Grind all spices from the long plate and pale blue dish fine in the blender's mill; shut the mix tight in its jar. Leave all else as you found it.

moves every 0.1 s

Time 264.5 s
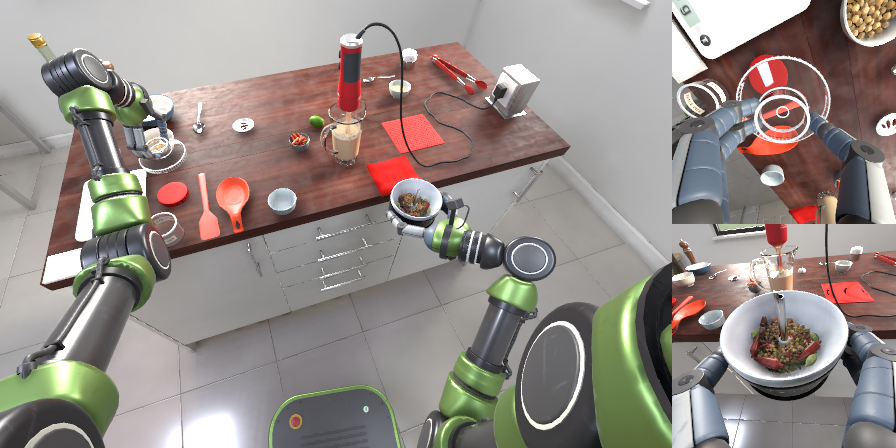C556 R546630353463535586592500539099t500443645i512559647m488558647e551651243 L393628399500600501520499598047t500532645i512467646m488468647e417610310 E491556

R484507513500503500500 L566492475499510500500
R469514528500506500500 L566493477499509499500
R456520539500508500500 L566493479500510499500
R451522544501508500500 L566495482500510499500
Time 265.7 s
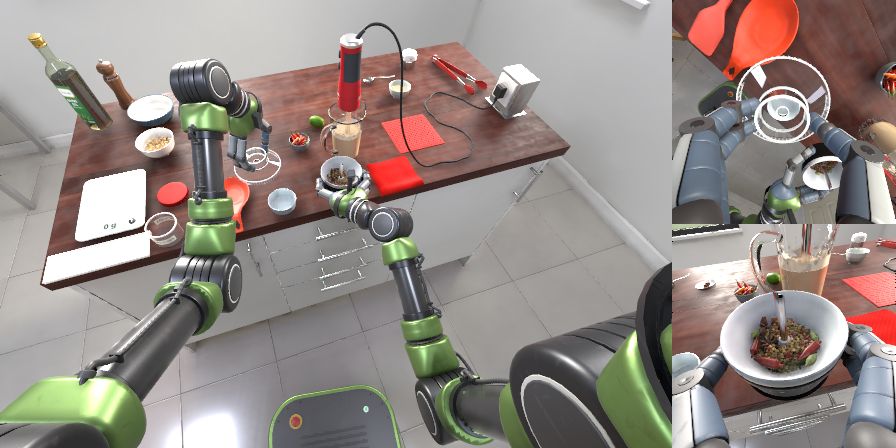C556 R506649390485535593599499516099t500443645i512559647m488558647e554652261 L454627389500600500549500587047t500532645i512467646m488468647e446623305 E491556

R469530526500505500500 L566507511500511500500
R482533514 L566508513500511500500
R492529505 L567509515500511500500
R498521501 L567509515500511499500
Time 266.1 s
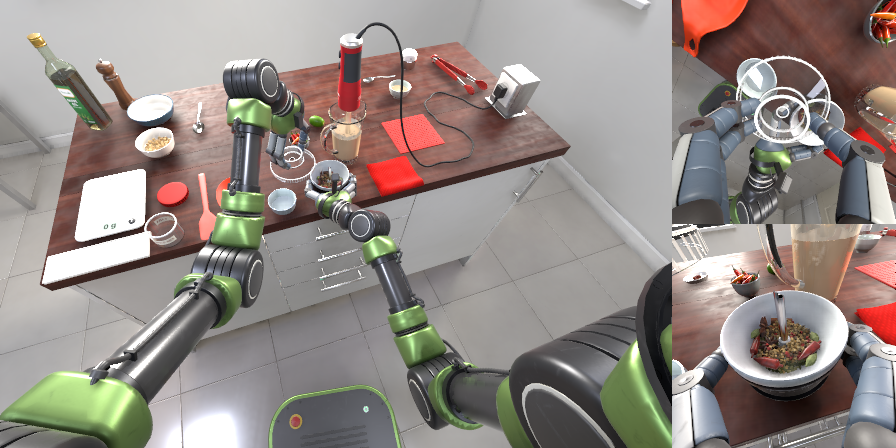C556 R498660397490535593599499511099t500443645i512559647m488558647e552651266 L478630394499600499561501580047t500532645i512467646m488468647e456620307 E491556

R500511499 L567509515501511499500
L563509514501510499500
R500501499 L545507510501507500500
L525503505
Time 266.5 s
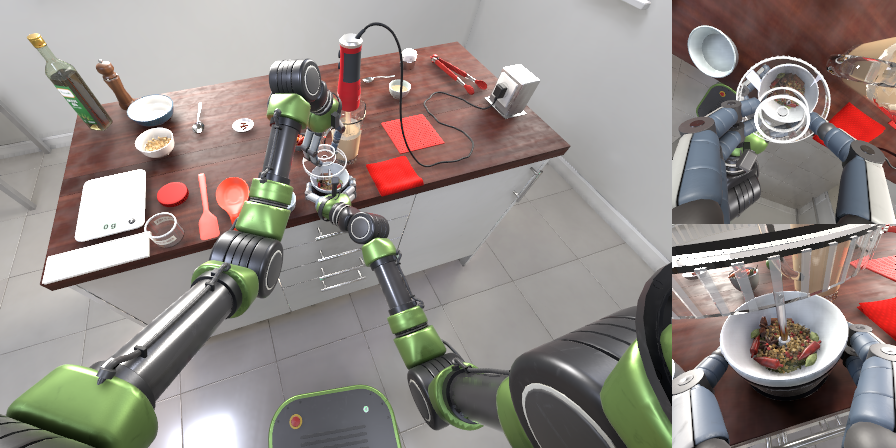C556 R498662397489535593599500511099t500443645i512559647m488558647e551651266 L497633399499600499568501573047t500532645i512467646m488468647e465614310 E491556

hold
hold
hold
hold
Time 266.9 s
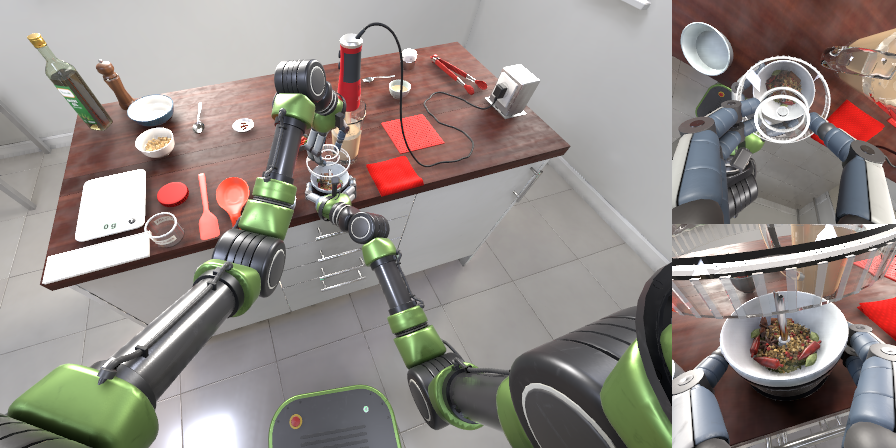C556 R498662397489535593599500511099t500443645i512559647m488558647e551651266 L498633399499600500569500573047t500532645i512467646m488468647e466613310 E491556

hold
L498499499
L497499499
hold
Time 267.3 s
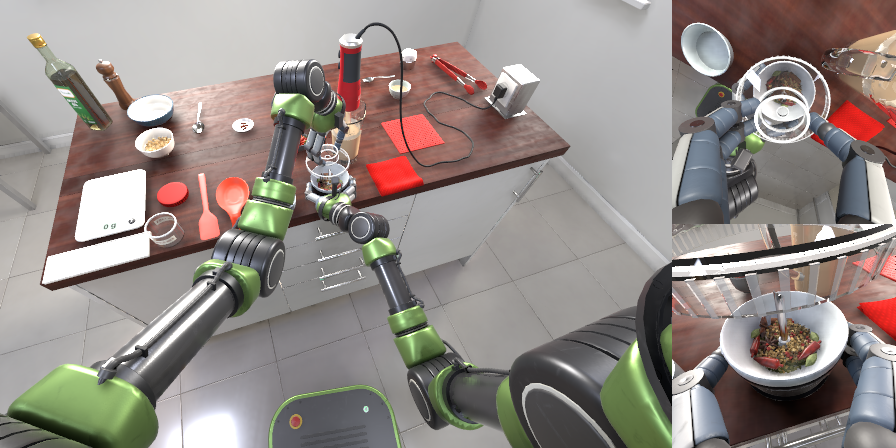C556 R498662397489535593599500512099t500443645i512559647m488558647e551651266 L498633399499600500569500573047t500532645i512467646m488468647e466614310 E491556

hold
hold
hold
hold
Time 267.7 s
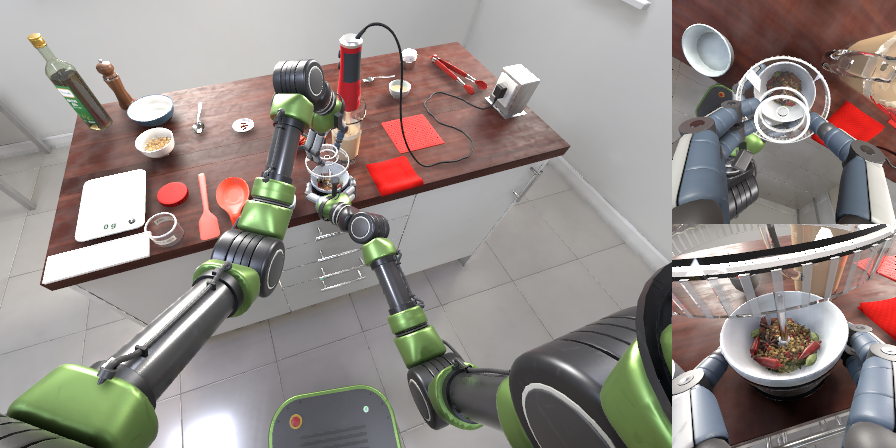C556 R498662397489535593599500512099t500443645i512559647m488558647e551651266 L497633399500600500569500573047t500532645i512467646m488468647e466614310 E491556

hold
hold
hold
hold
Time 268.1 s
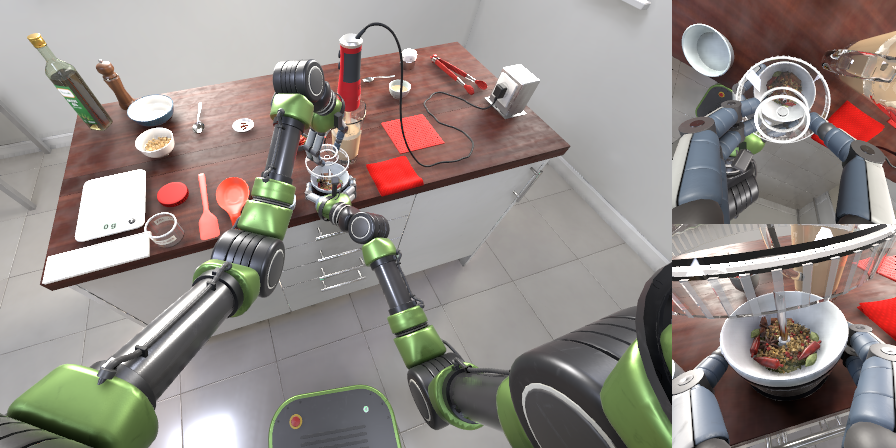C556 R498662397489535593599500512099t500443645i512559647m488558647e551651266 L497633399500600500569500573047t500532645i512467646m488468647e466614310 E491556

hold
hold
hold
hold
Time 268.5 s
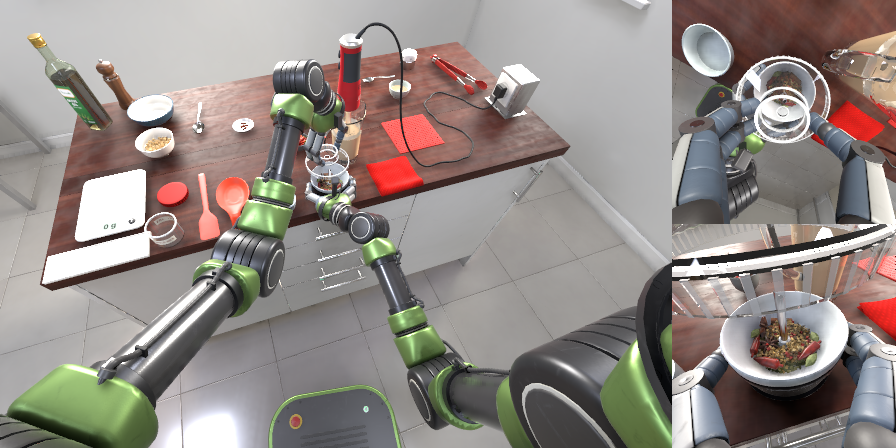C556 R498662397489535593599500512099t500443645i512559647m488558647e551651266 L497633399500600500569500573047t500532645i512467646m488468647e466614310 E491556

Lt500477494i500524493
hold
hold
hold
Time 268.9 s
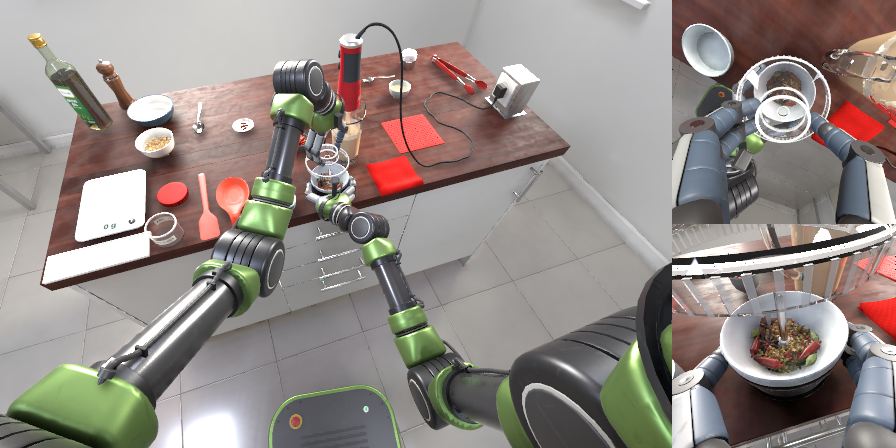C556 R498662397489535593599500512099t500443645i512559647m488558647e551651266 L497633399500600500569500573047t500532645i512468646m488469647e466614310 E491556

hold
hold
hold
hold
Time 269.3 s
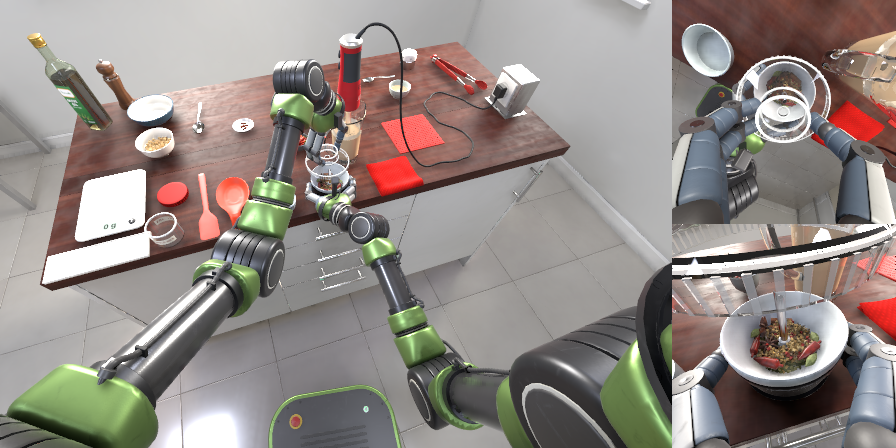C556 R498662397489535593599500512099t500443645i512559647m488558647e551651266 L497633399500600500569500573047t500533645i512468646m488469647e466614310 E491556

hold
hold
hold
hold
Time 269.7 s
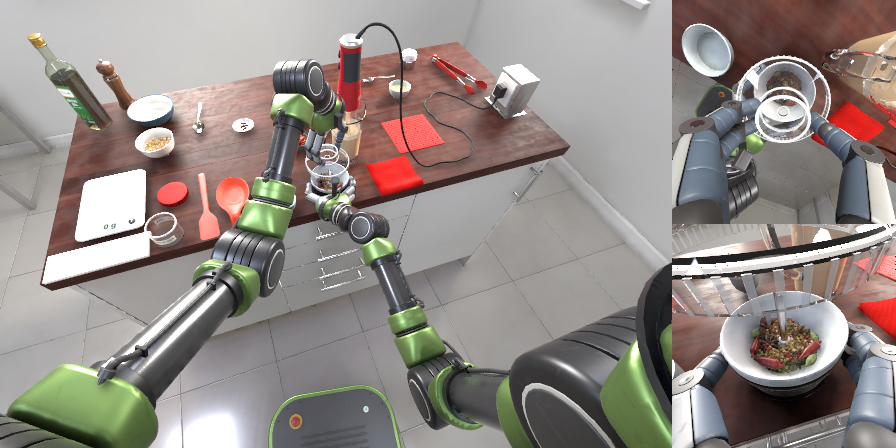C556 R498662397489535593599500512099t500443645i512559647m488558647e551651266 L497633399500600500569500573047t500533645i512468646m488469647e466614310 E491556

hold
hold
hold
hold
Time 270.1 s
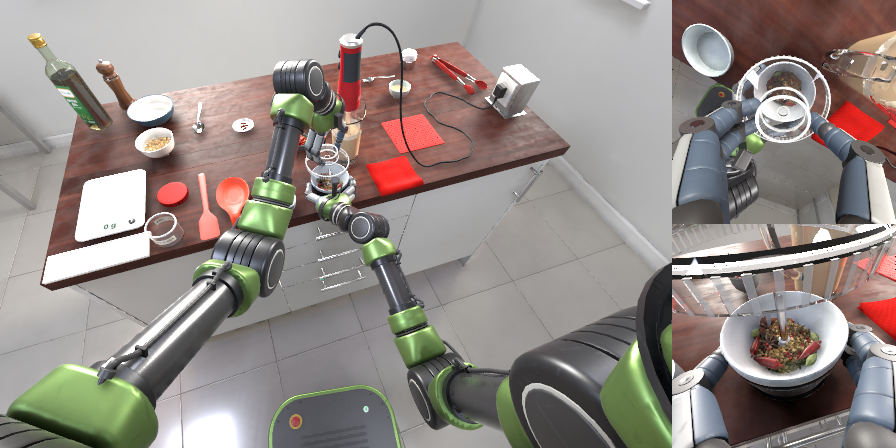C556 R498662397489535593599500512099t500443645i512559647m488558647e551651266 L497633399500600500569500573047t500533645i512468646m488469647e466614310 E491556

hold
hold
hold
hold
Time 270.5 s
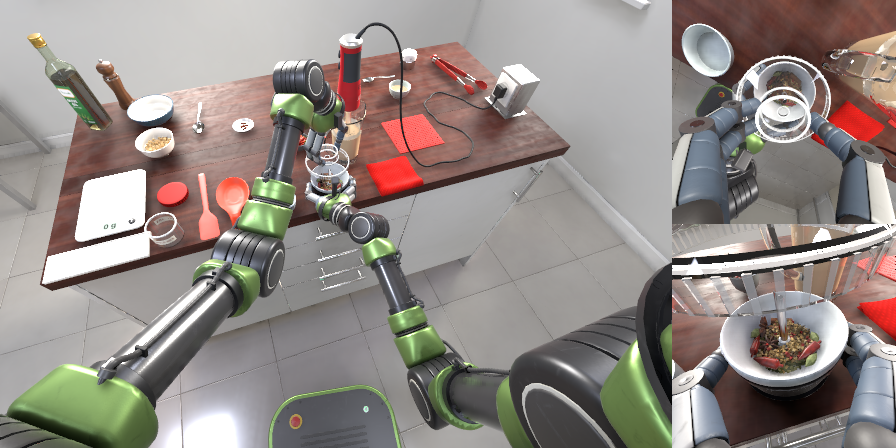C556 R498662397489535593599500512099t500443645i512559647m488558647e551651266 L497633399500600500569500573047t500533645i512468646m488469647e466614310 E491556

hold
hold
hold
hold
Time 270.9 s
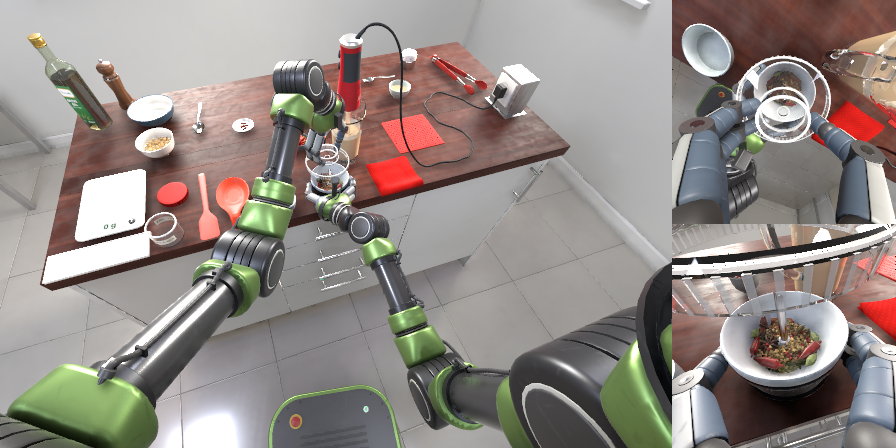C556 R498662397489535593599500512099t500443645i512559647m488558647e551651266 L497633399500600500569500573047t500533645i512468646m488469647e466614310 E491556

hold
hold
hold
hold
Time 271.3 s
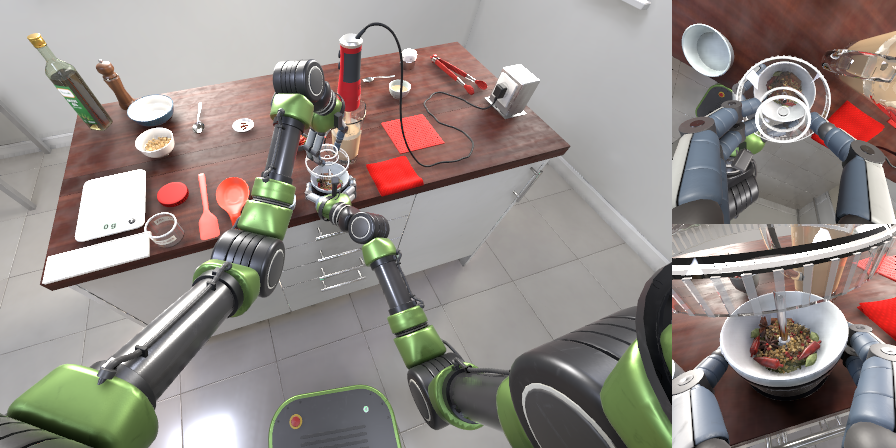C556 R498662397489535593599500512099t500443645i512559647m488558647e551651266 L497633399500600500569500573047t500533645i512468646m488469647e466614310 E491556

hold
hold
hold
hold
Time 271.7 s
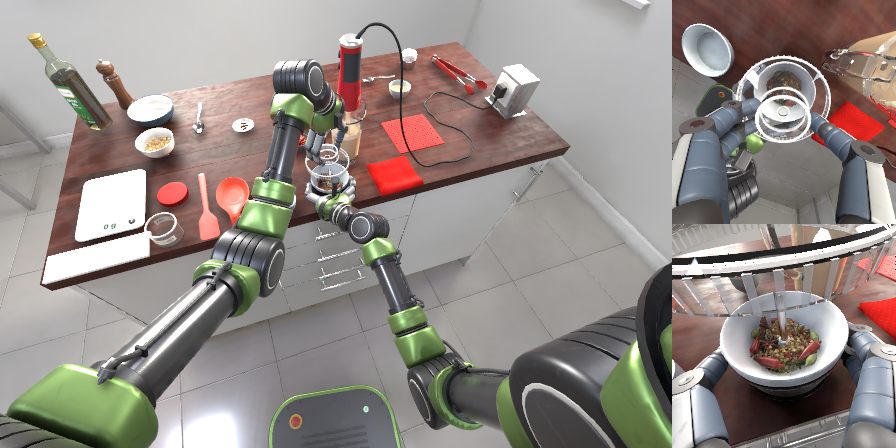C556 R498662397489535593599500512099t500443645i512559647m488558647e551651266 L497633399500600500569500573047t500533645i512468646m488469647e466614310 E491556

hold
hold
hold
hold
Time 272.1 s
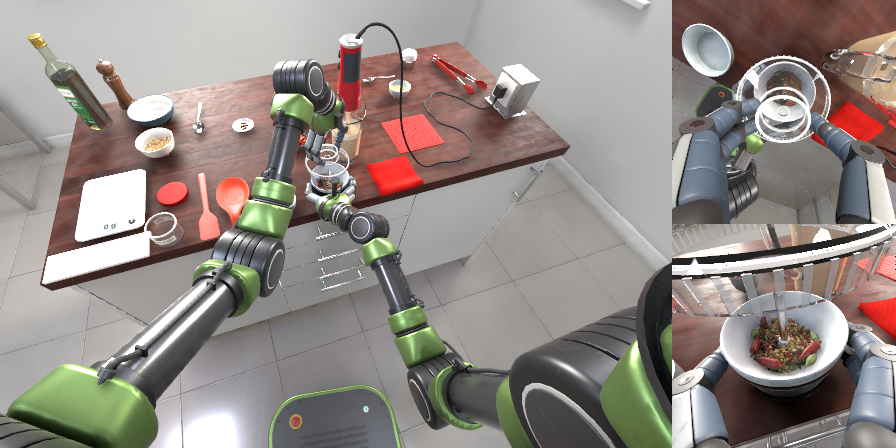C556 R498662397489535593599500512099t500443645i512559647m488558647e551651266 L497633399500600500569500573047t500533645i512468646m488469647e466614310 E491556

hold
hold
hold
hold
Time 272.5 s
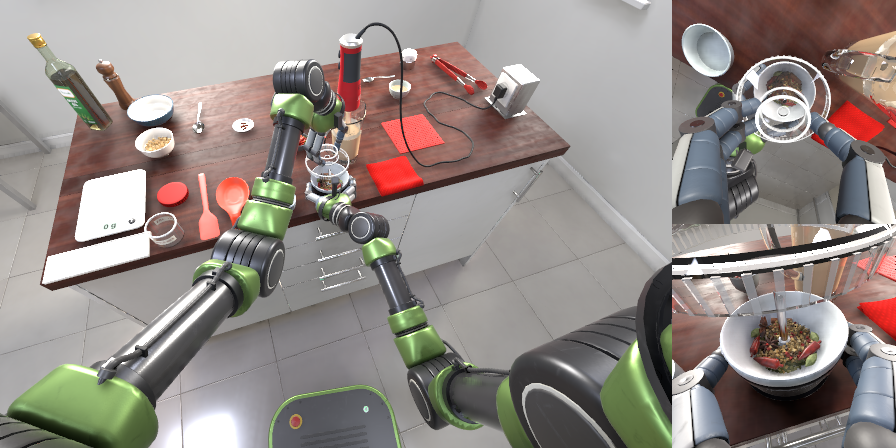C556 R498662397489535593599500512099t500443645i512559647m488558647e551651266 L497633399500600500569500573047t500533645i512468646m488469647e466614310 E491556

hold
hold
L502505498
L504512497
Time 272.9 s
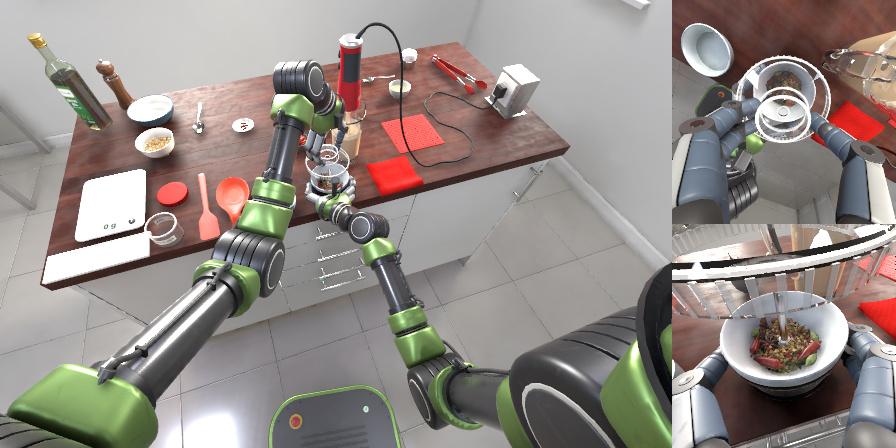C556 R498662397489535593599500512099t500443645i512559647m488558647e551651266 L498634399500600500569500573047t500533645i512468646m488469647e466614310 E491556

L504516497
L502515498
L500510498
hold
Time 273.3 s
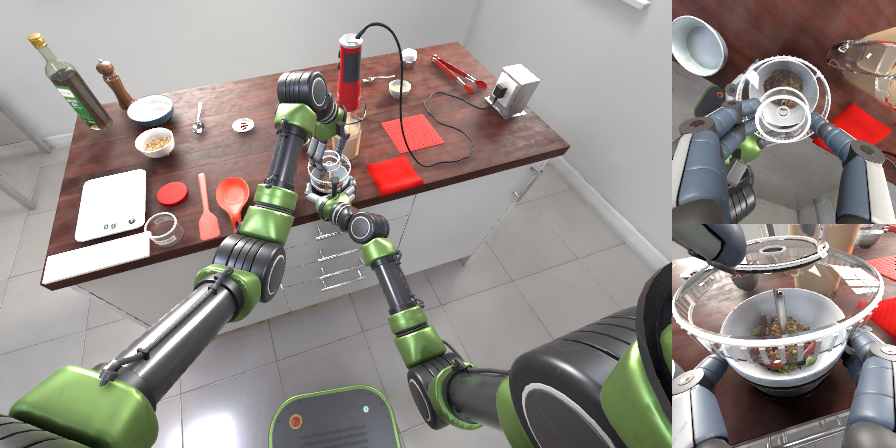C556 R498662397489535593599500512099t500443645i512559647m488558647e551651266 L498639399499600500569501573047t500533645i512468646m488469647e466616309 E491556

L500501499
hold
hold
hold
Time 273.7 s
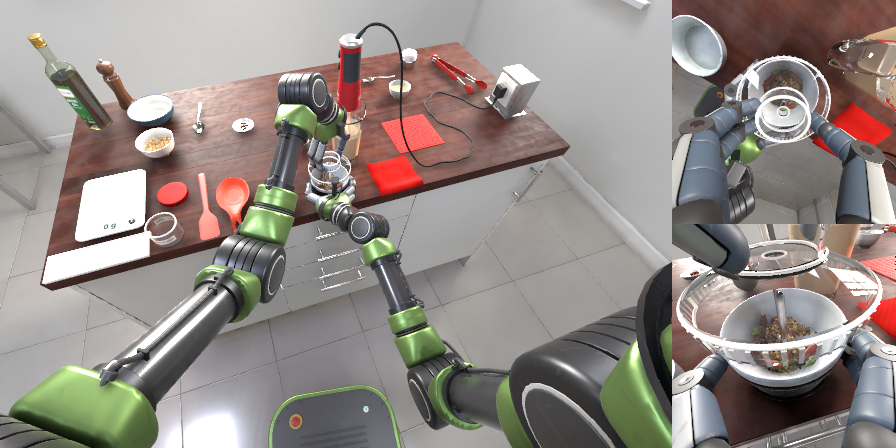C556 R498662397489535593599500512099t500443645i512559647m488558647e551651266 L499639399499600500569500573047t500533645i512468646m488469647e466616309 E491556

L499500499
L499502499
L499504499
L499506498
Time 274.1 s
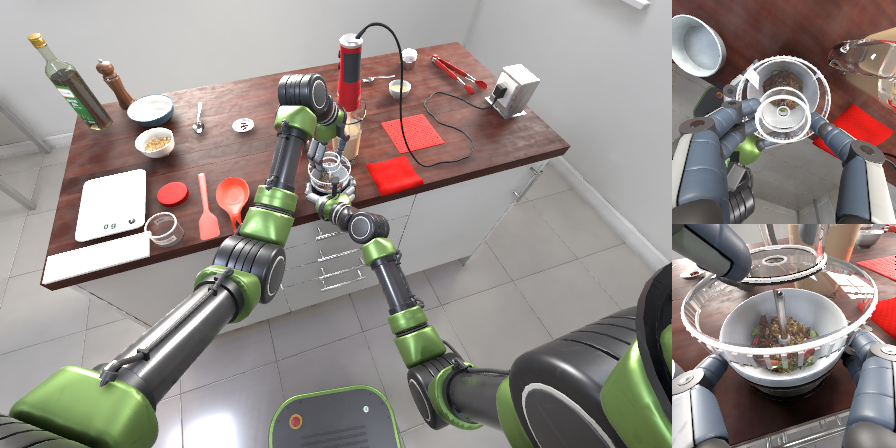C556 R498662397489535593599500512099t500443645i512559647m488558647e551651266 L499640399500600500569500573047t500533645i512468646m488469647e466616308 E491556

L499506498
L500507498
L500507499
L500507499
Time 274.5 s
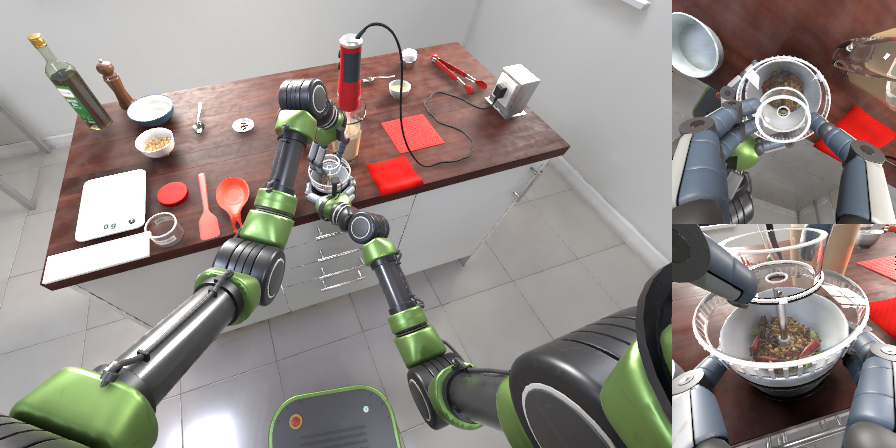C556 R498662397489535593599500512099t500443645i512559647m488558647e551651266 L499643399499600500569500573047t500533645i512468646m488469647e466617308 E491556

L499507499
L499507499
L499507499
L500507499
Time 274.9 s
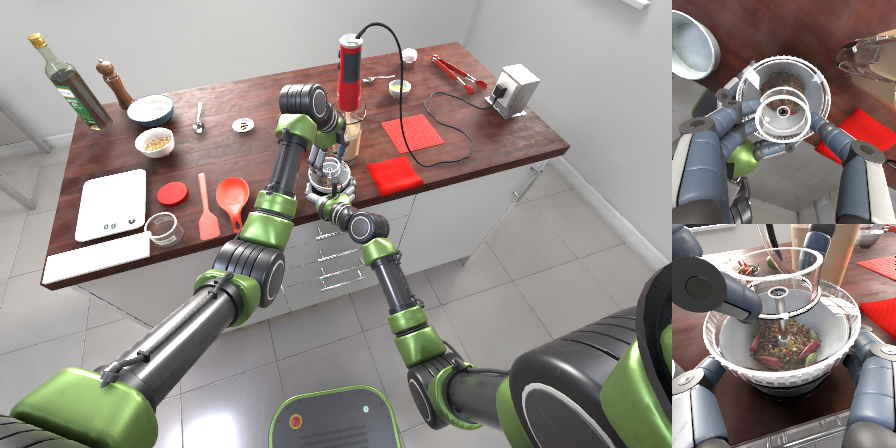C556 R498662397489535593599500512099t500443645i512559647m488558647e551651266 L498645399500600500569500573047t500533645i512468646m488469647e466618307 E491556

L500507498
L500507498
L499506499
L499505499
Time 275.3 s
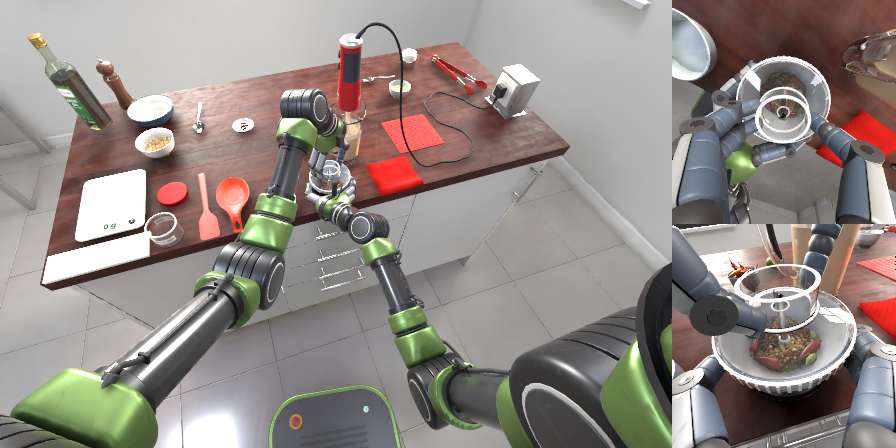C556 R498662397489535593599500512099t500443645i512559647m488558647e551651266 L499647399500600500569500573047t500533645i512468646m488469646e466618307 E491556

hold
L499499499
hold
hold
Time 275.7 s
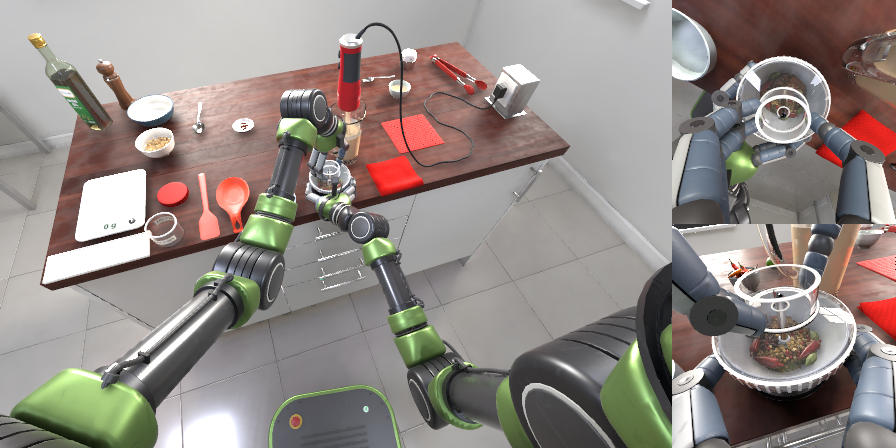C556 R498662398489535593599500512099t500443645i512559647m488558647e551651267 L499648399500600500569500573047t500533645i512468646m488469646e466618307 E491556

hold
hold
hold
hold
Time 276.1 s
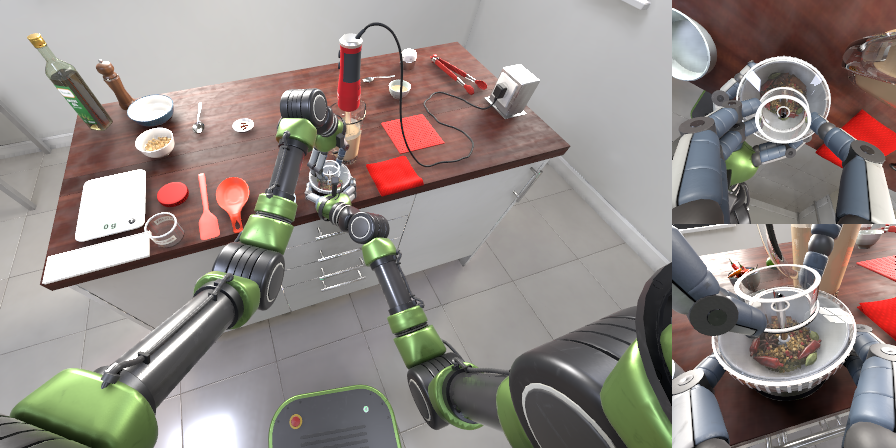C556 R498662398489535593599500512099t500443645i512559647m488558647e551651267 L498647399500600500569500573047t500533645i512468646m488469646e466618307 E491556

hold
hold
hold
hold
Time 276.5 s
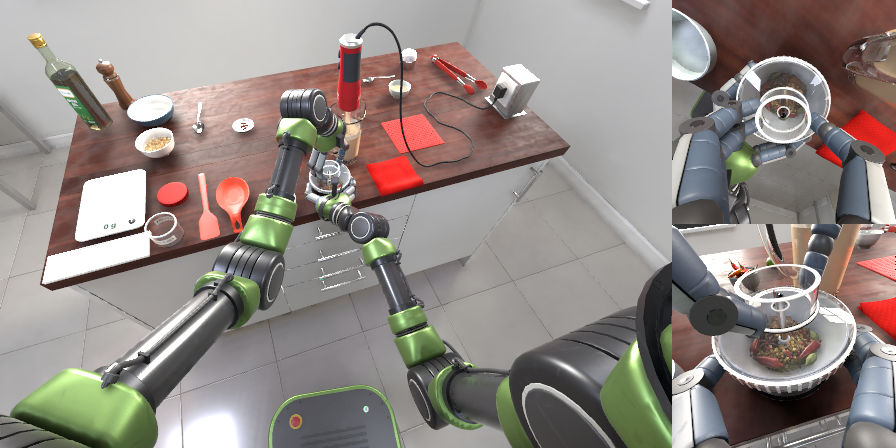C556 R498662398489535593599500512099t500443645i512559647m488558647e551651267 L498647399500600500569500573047t500533645i512468646m488469646e465618307 E491556

hold
hold
hold
hold
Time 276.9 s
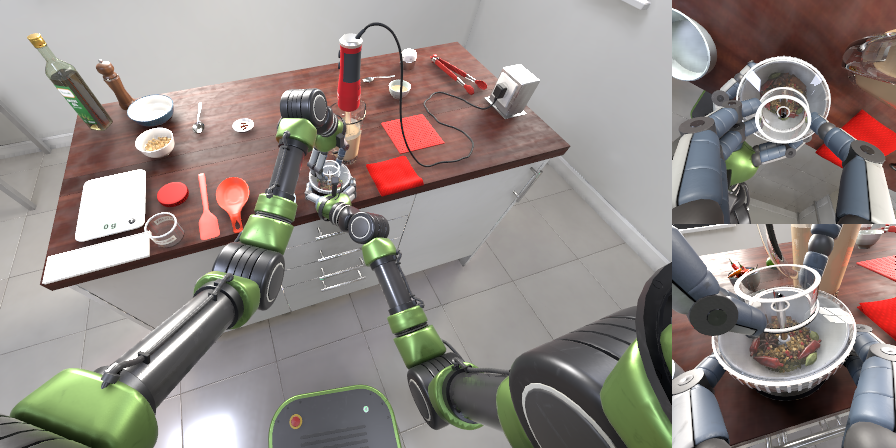C556 R498662398489535593599500512099t500443645i512559647m488558647e551651267 L498647399500600500569500573047t500533645i512468646m488469646e465618307 E491556

hold
hold
hold
hold
